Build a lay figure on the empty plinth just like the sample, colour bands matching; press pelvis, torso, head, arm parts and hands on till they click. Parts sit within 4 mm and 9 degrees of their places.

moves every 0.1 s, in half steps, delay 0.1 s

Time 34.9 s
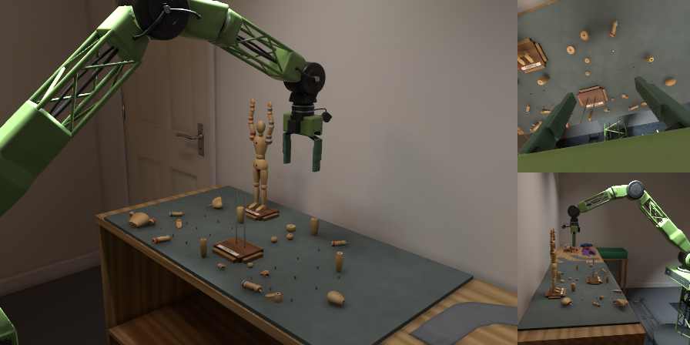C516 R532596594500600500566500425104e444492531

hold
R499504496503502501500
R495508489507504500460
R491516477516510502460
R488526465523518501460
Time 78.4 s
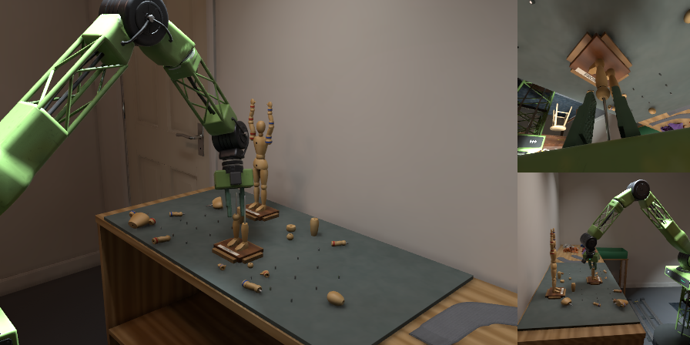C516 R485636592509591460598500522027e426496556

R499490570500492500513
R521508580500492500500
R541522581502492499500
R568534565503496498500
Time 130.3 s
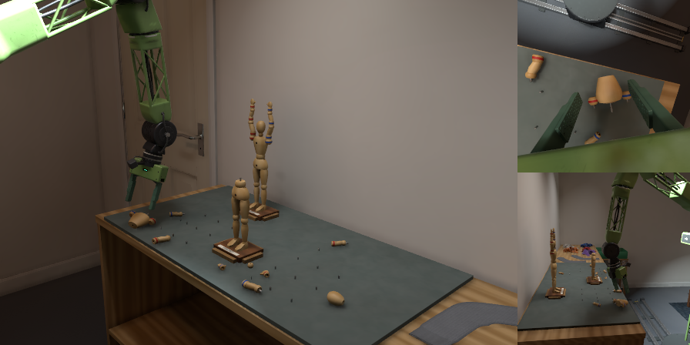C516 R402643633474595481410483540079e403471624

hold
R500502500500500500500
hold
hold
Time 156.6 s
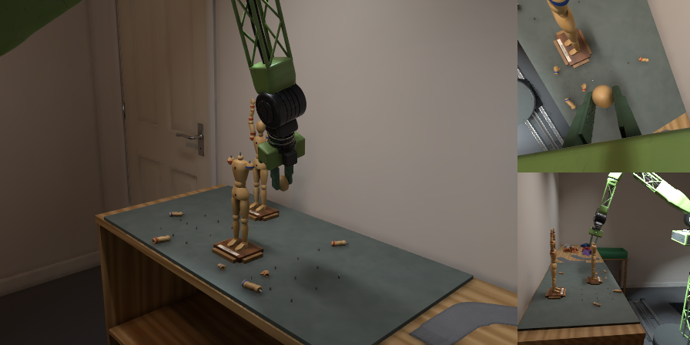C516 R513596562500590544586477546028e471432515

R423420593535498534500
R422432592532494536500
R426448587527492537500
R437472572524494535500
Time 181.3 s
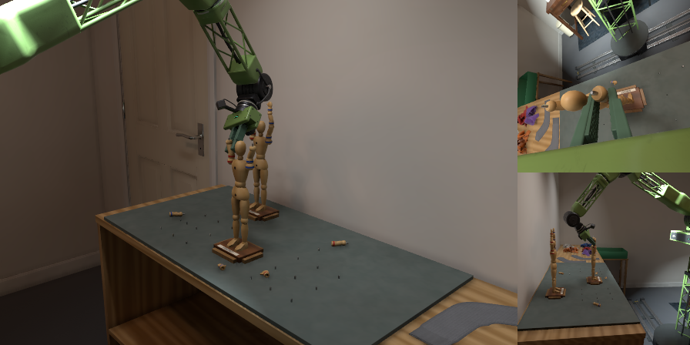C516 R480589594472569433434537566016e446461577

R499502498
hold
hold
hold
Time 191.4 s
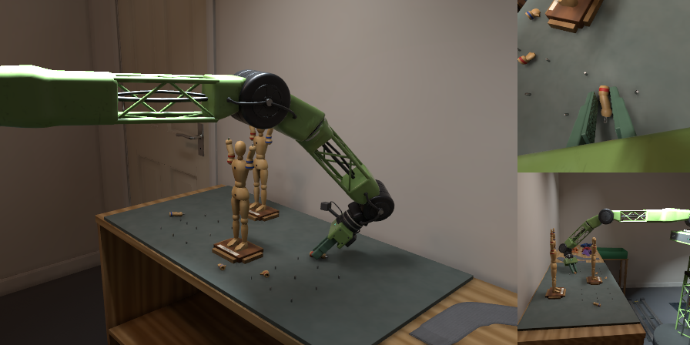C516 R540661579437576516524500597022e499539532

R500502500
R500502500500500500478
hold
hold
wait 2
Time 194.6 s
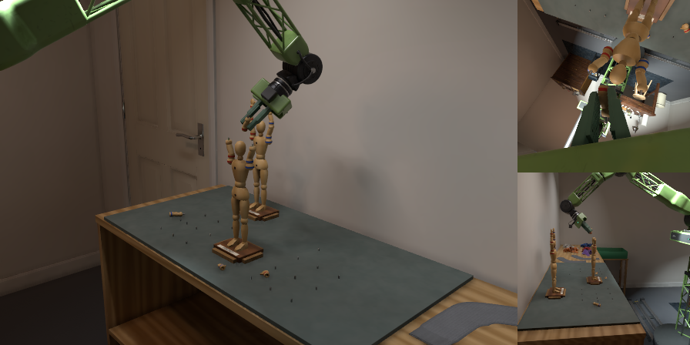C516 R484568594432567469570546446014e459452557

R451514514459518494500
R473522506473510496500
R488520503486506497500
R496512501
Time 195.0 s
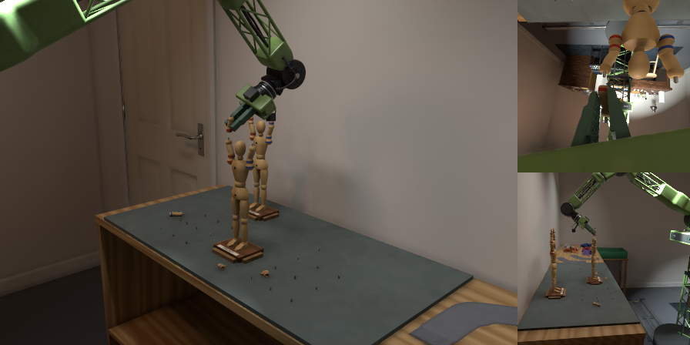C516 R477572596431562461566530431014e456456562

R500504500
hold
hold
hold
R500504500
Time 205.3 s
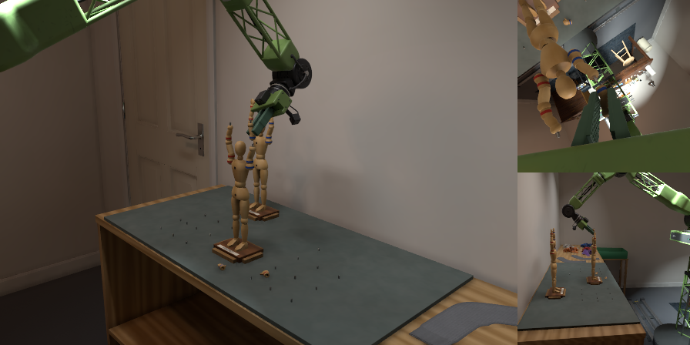C516 R495572577452562438557469424014e459456559

hold
hold
hold
R502502499
R502506499503500501500
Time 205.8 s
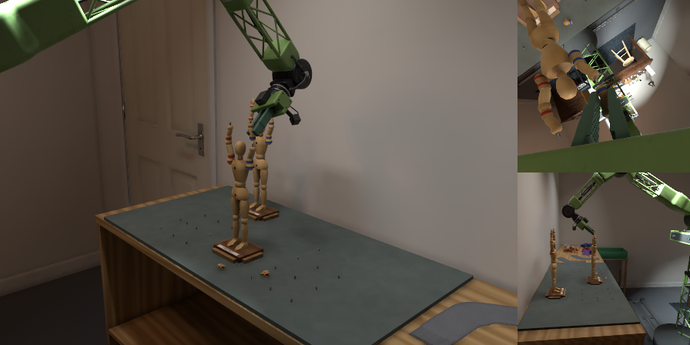C516 R495572577452562438557469424014e459456559

R500510500
R500510500
R501510502
R501512502
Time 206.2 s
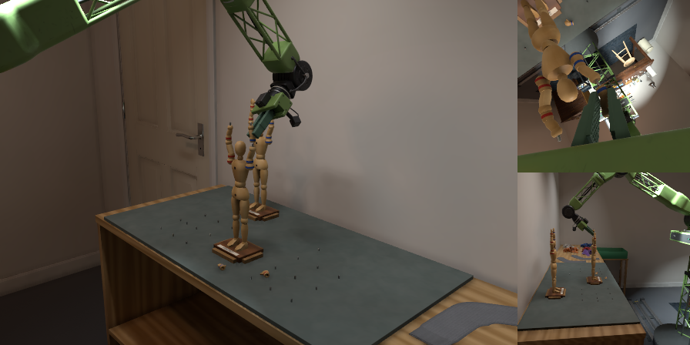C516 R495574577452563439557470424014e460457559

R500512500
R499512498
R500512500
R500510500
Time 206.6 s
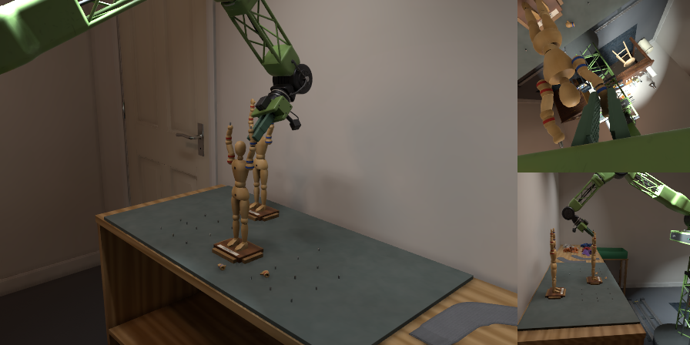C516 R495576577452563439557470424014e461459560

R500510500
R500510500
hold
R500510500502500499500
hold
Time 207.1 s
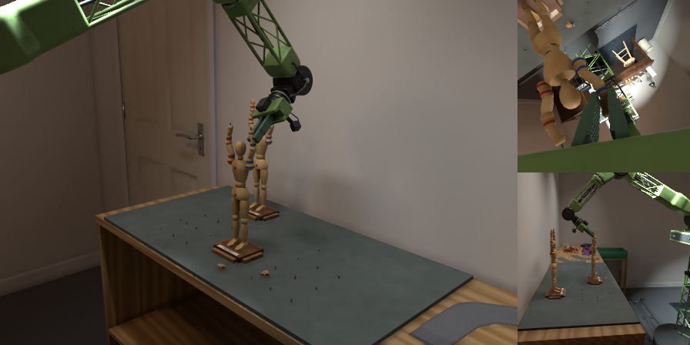C516 R495577577452563439557470424014e461459560

R500500500500500500500
hold
R500502500
hold
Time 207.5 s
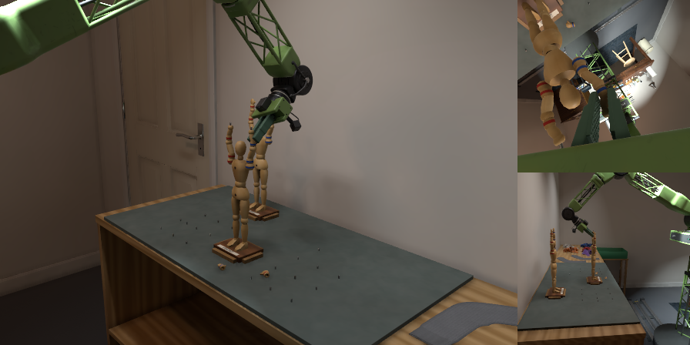C516 R495577577452563439557470424014e461459560

hold
hold
R500500500502500499500
R500500500502500499510
R500500500500500500508
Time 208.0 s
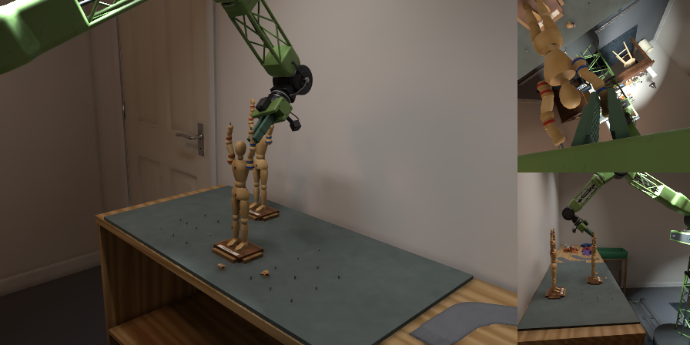C516 R495577577452564439557470424014e461458560

hold
hold
R500498500
R502494503
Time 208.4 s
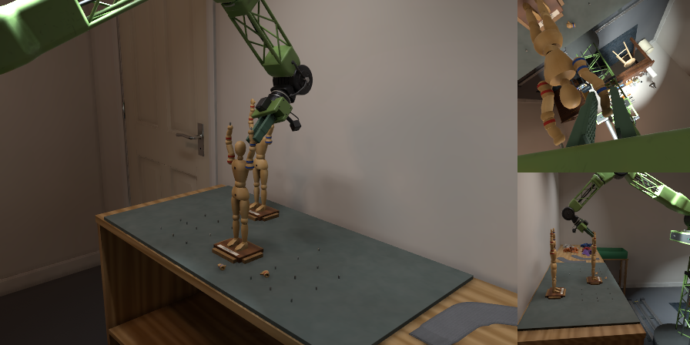C516 R495576577452563439557470424022e461459560

R506490508502502499500
R506476513507506500500
R503458512516512502500
R493440507529522504500
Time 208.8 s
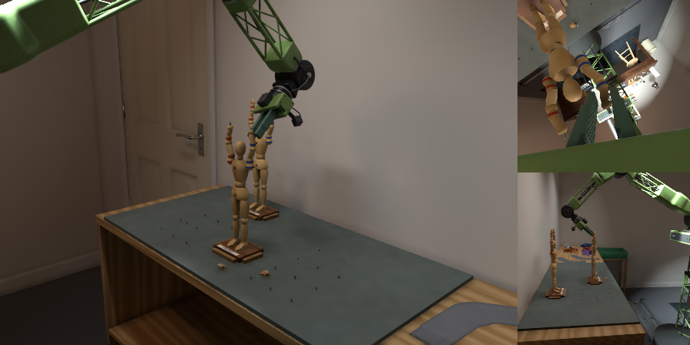C516 R496571579449566445554475420022e460455557

R479430497538530506500
R463438481543540510500
R448460470542550512500
R443500462537556516500
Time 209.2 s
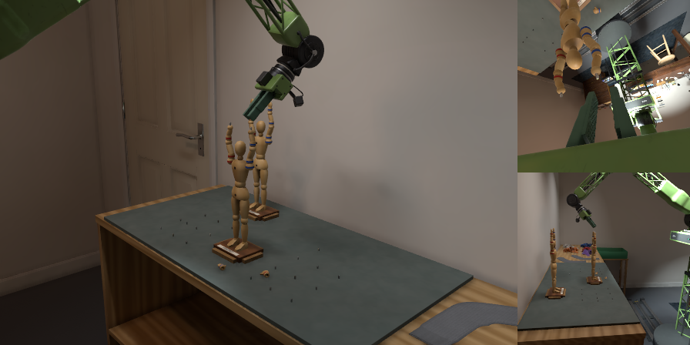C516 R489559576435574483529504404022e459435539

R443536462530558519510
R450570469522562519500
R459592475518566516500
R470606481512568514500
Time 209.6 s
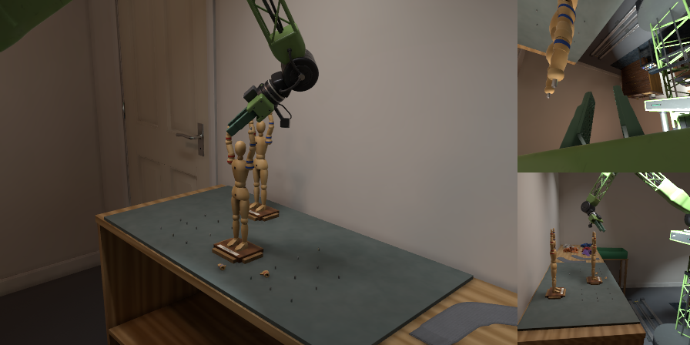C516 R478572569428564527483522404032e468434524

R483614485505566511500
R489620488496564508500
R493624490491562504500
R496628491484558501500
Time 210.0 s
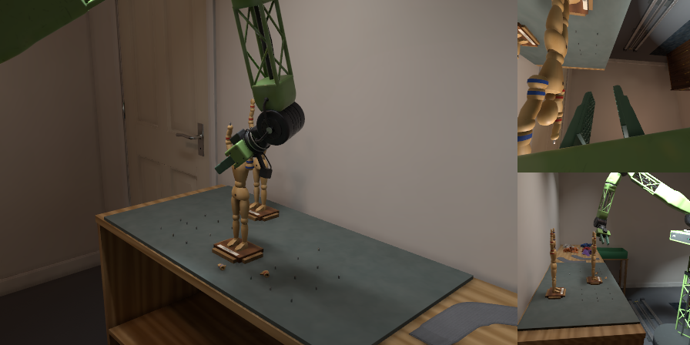C516 R475597567445561557440519422032e480448518

R500632490478554500500
R503632491473550496500
R504632488469546494500
R504632488465542495500
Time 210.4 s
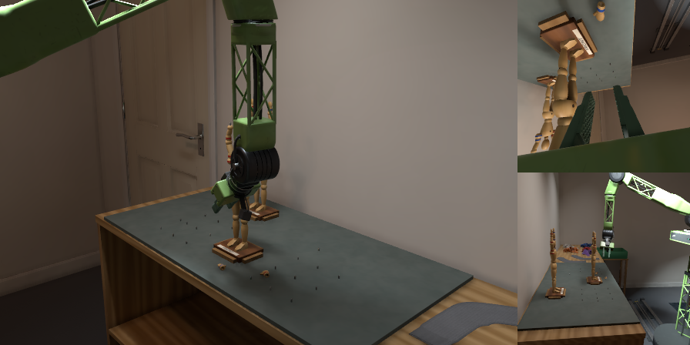C516 R476625565469572562415508448032e487465522

R504628488465536495500
R501610487471528496500
R499586488476520497500
R498556494483512497500
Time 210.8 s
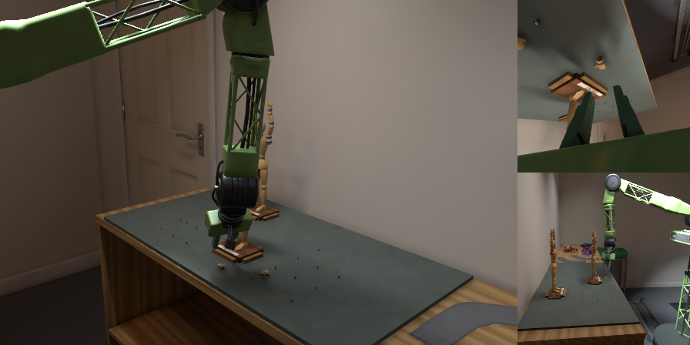C516 R476649562482585550406500466032e489480531

R498532497489506498500
R499514498
hold
hold
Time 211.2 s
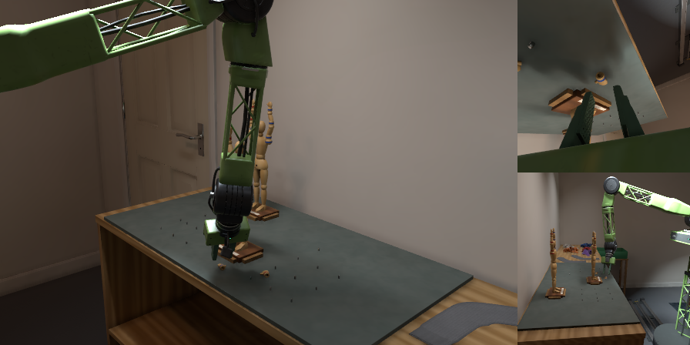C516 R476653562484587546405500469032e489483534

hold
R500510500
R500524500500500500489
R500534500
R500538500503500501500
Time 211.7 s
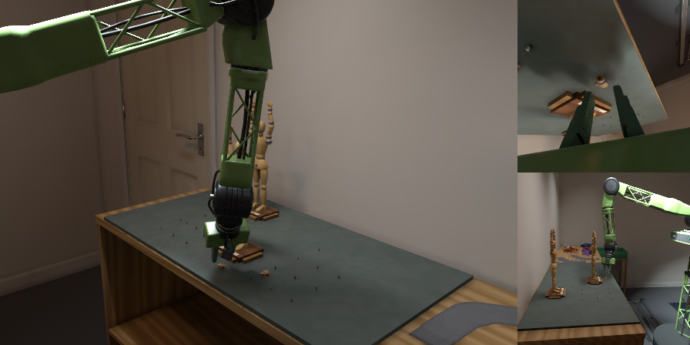C516 R476657562484587546405500468028e490487535

R500528500
R500516500500500500479
hold
hold
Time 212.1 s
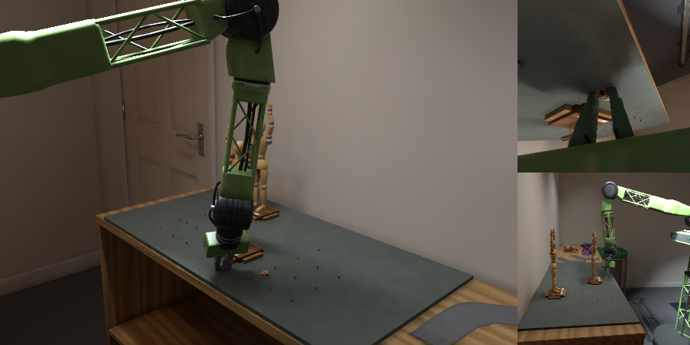C516 R476662562484587547405500468014e492491535

hold
hold
R500494500
R500486500
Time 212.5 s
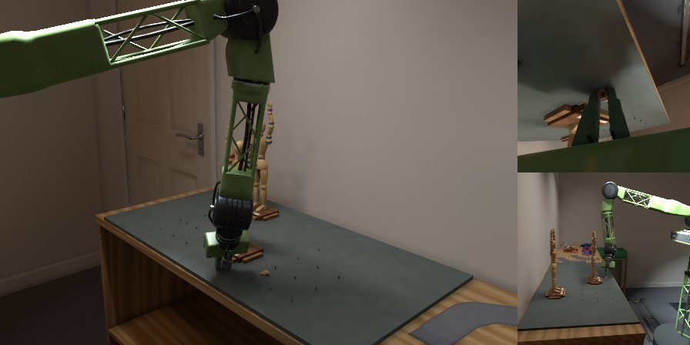C516 R476661562484587547405500468014e492491535

R498476501501492502500
R497474502502484503500
R498476501502472503500
R498482501501462502500
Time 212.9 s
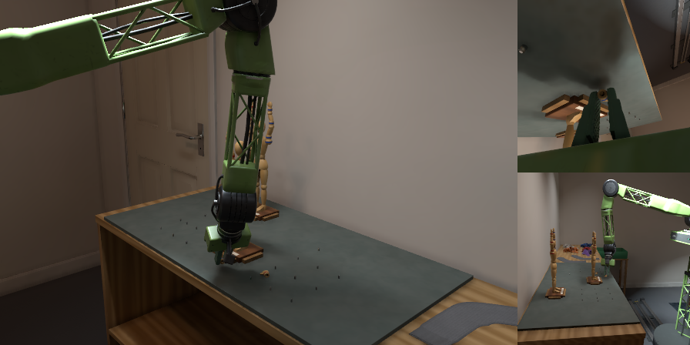C516 R475656562478586546410499457014e491486534

R500496500498456501500
R501508497497454502500
R502518496496462501500
R502520496497472499500
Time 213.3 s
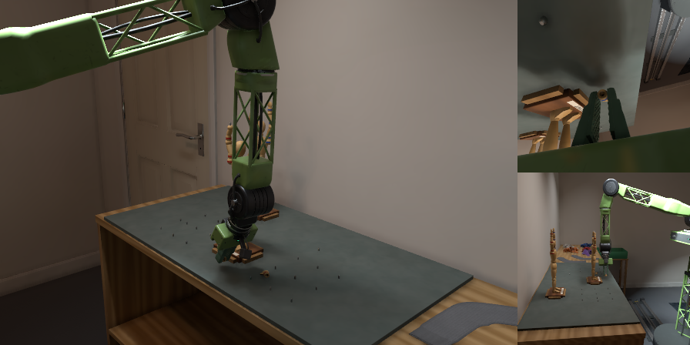C516 R475657561464587535427497432014e490487535

R499518498499484498500
R499514498
hold
hold
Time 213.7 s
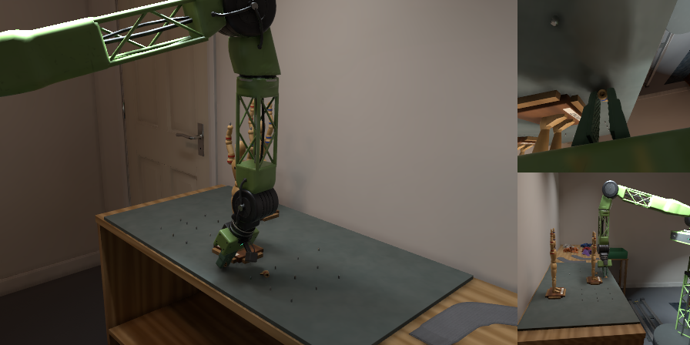C516 R475660561462587532432497427014e490490536

hold
R500502500
R500504500498498501500
R500506500
R500508500500500500500
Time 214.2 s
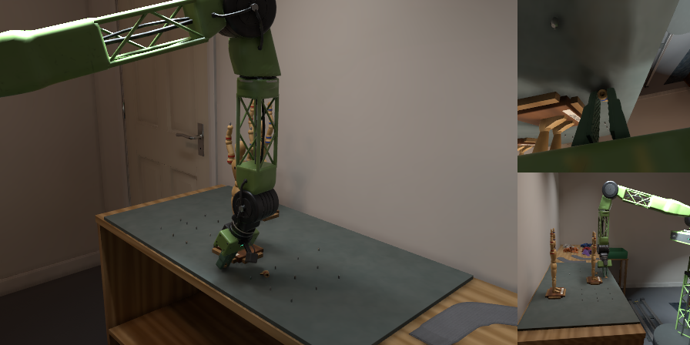C516 R475661561462587531433497426014e490491537

hold
hold
hold
R500500500500500500512
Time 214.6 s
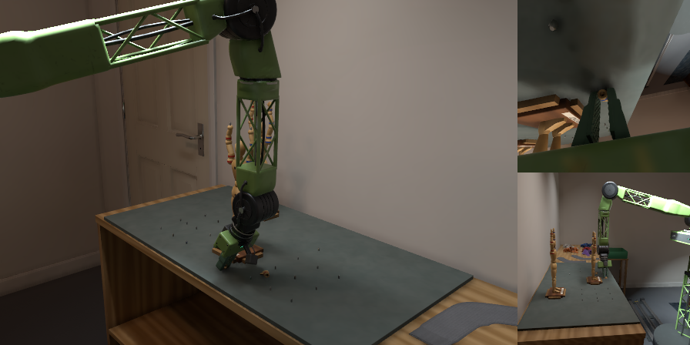C516 R475661561462587531433497426014e491491537

hold
hold
hold
hold
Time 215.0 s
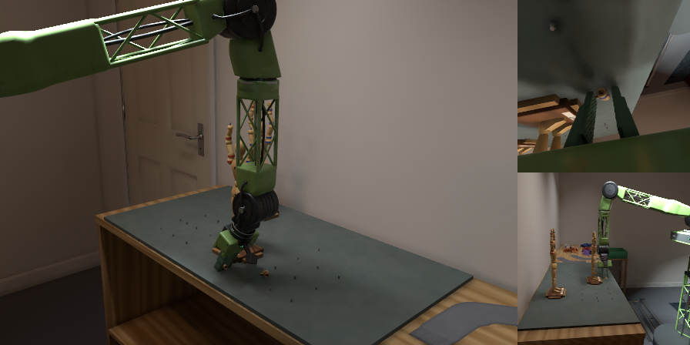C516 R475661561462587531433497426026e491491537

R503496498
R505490497499500498500
R508484494494500495500
R512482492487500487500
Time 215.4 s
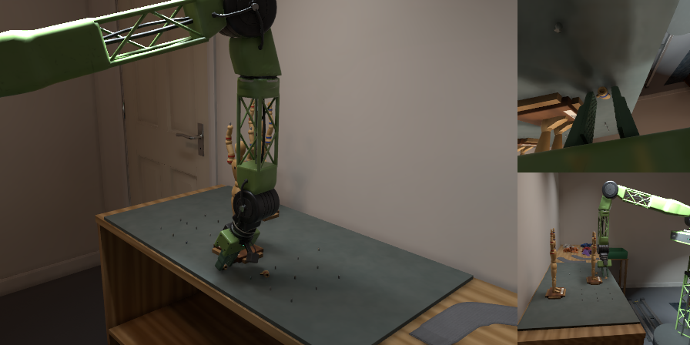C516 R477660560463588530432497426026e490489536

R512482492476502475500
R510484490466502465507
R510488490458500456500
R510490490454500449500
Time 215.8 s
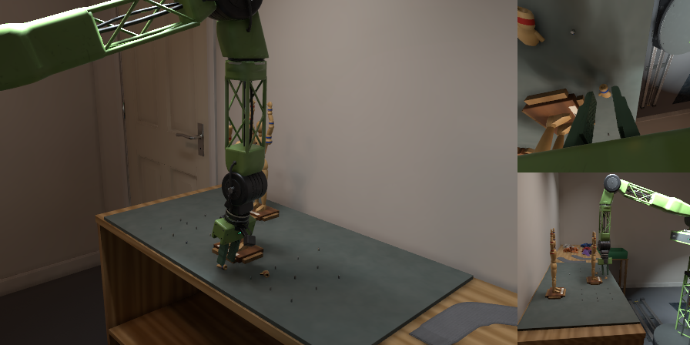C516 R479656558486599509431497428033e480479548

R508488490451500446500
R506486491450498444500
R506486491449496446500
R505486494450496444500
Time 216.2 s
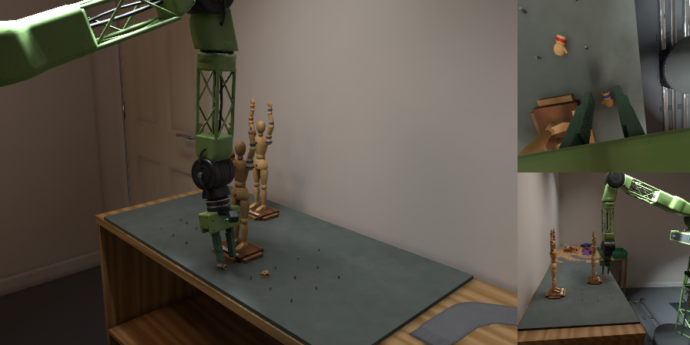C516 R481654556525593474431498428033e463479570

R502486496456496450500
R500490500465496459500
R500498500475496471500
R500504500484498484500
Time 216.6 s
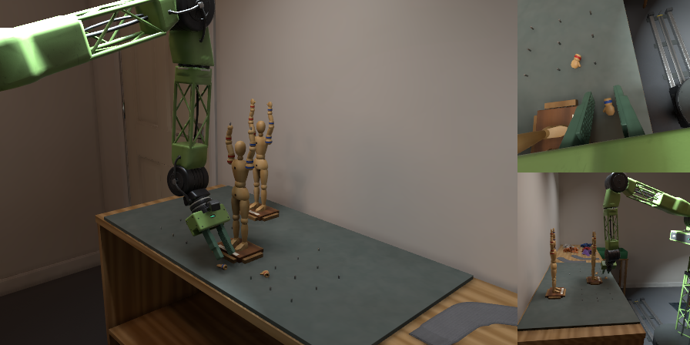C516 R482652556551573454433500426033e451490586

R499504498493500493500
hold
hold
R502512499
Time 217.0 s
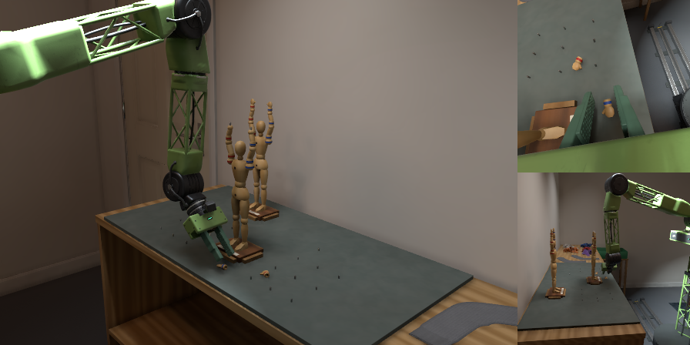C516 R481652556553570452433500426033e450492588

R502524499499500498489
R502534499
R500536500499502498500
R502528499
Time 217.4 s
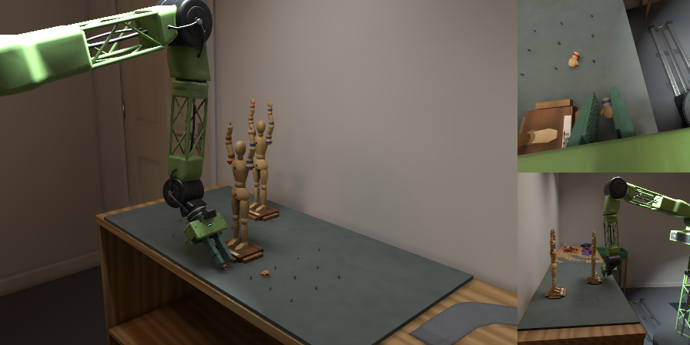C516 R482659555553569451432500427022e450499589

R500516500500500500478
hold
hold
hold
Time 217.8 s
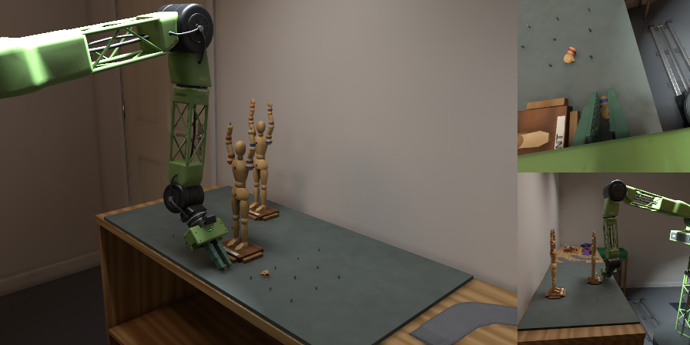C516 R482660555553569451432500427014e451501590

R500500500
R500494500
R501484502501500502500
R502466503507498507500
R502448506515498514500
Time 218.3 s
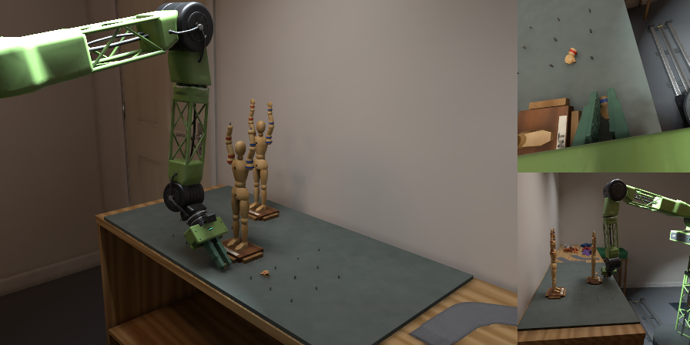C516 R482658556552570452432500426014e451496588

R500432507524496525500
R498422511530492530500
R495414513534490535500
R491408516535488537500
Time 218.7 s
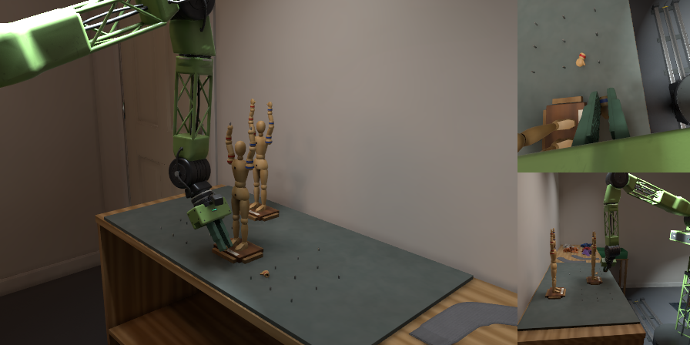C516 R482643558540586468436502423014e454469573

R491408516535488537500
R493412514534486535500
R494416516531486532500
R494414516530484530500
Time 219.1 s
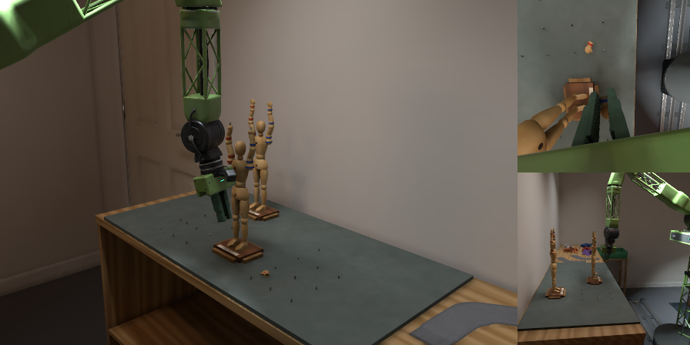C516 R480624561519598494443506418014e456445553

R494398519532480534500
R495380521535474537500
R496372519533468538500
R499372520529464536500
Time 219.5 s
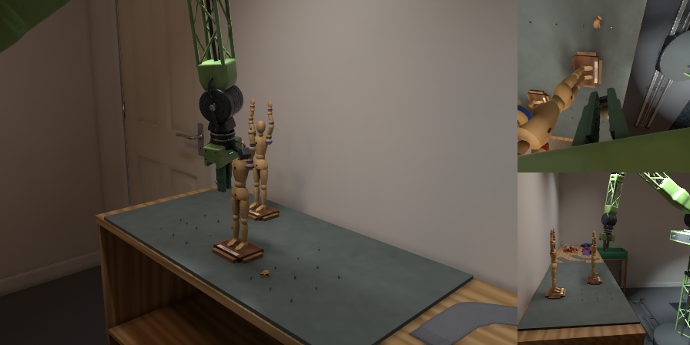C516 R478601565494598518455513412014e454426533

R502372521522458533500
R505372518519456531500
R511376519513452530500
R519384521506450527500
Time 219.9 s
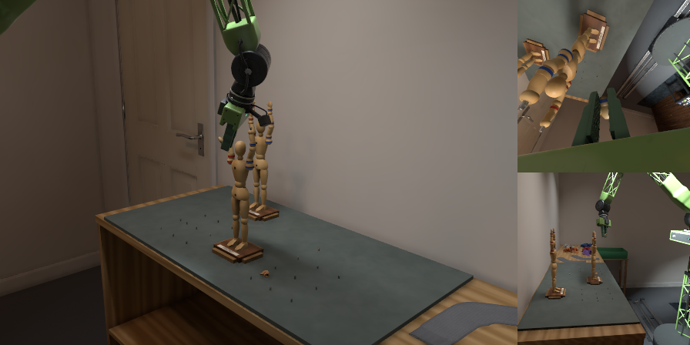C516 R479573569465590526480520404014e451416523

R527394525500450522500
R534412528495452521500
R539444529490454521500
R542482530484458523500
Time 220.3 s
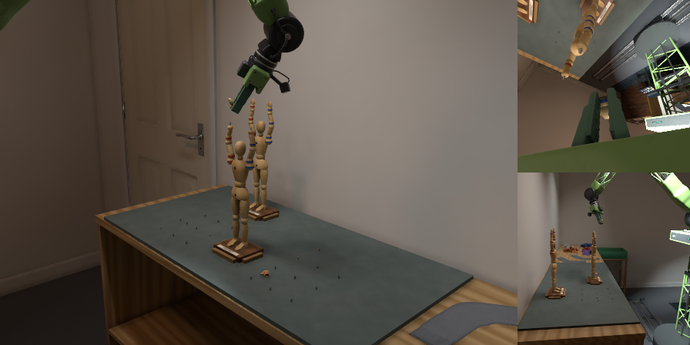C516 R485552574445583509512518402014e452419527

R535520527478460525500
R528546520474464525500
R520560511471470525500
R511560502474476522500
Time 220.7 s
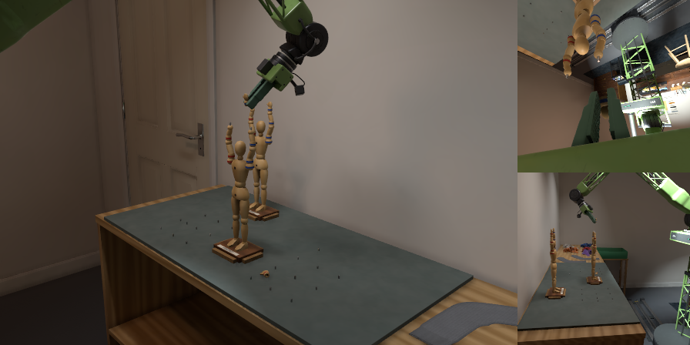C516 R492556579433571479537507407014e462442543

R504546499481484515500
R502530499490490510500
R499514498
hold
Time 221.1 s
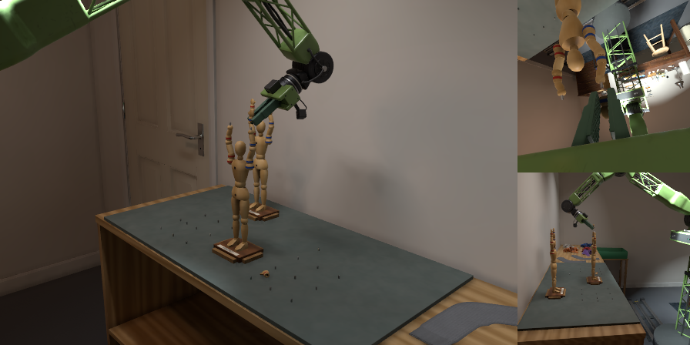C516 R493565579429560463546500411014e466454549

hold
hold
R500504500499502498500
R500508500
R500512500
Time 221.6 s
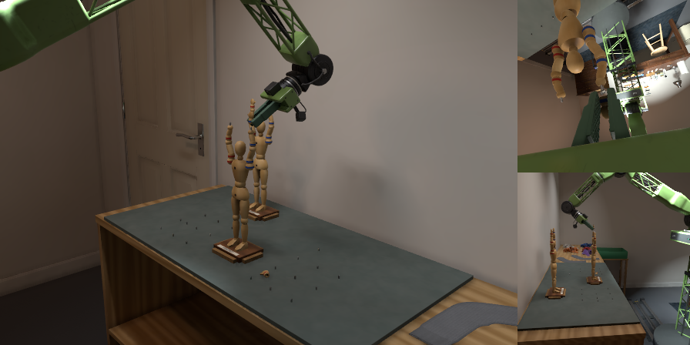C516 R493565579429561464545500411014e466454549

R500512500
R500512500
R500510500
R500510500
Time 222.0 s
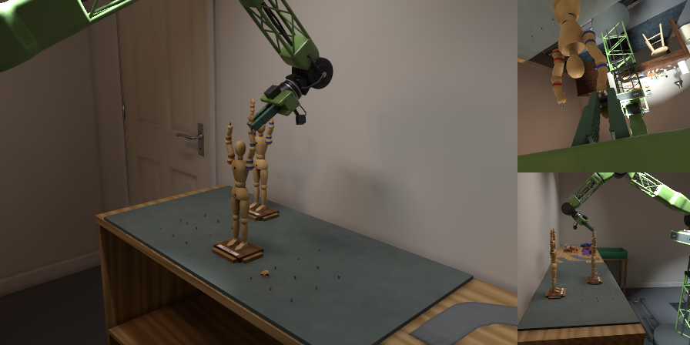C516 R493568579429561464545500411014e467456550

R500510500
R500510500
R500510500
R500512500
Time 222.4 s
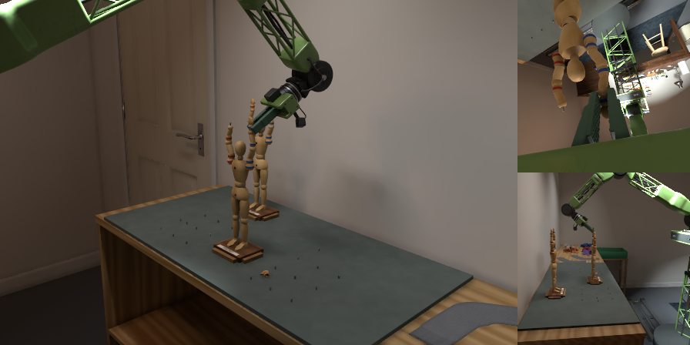C516 R493569579429560464545500411014e467457550

hold
R500500500
hold
hold
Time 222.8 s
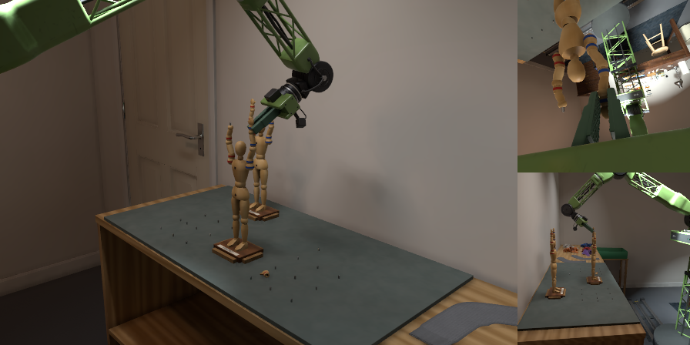C516 R493569579429560464545500411014e467456550

hold
hold
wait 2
R500500500500500500510
R500498500500500500508
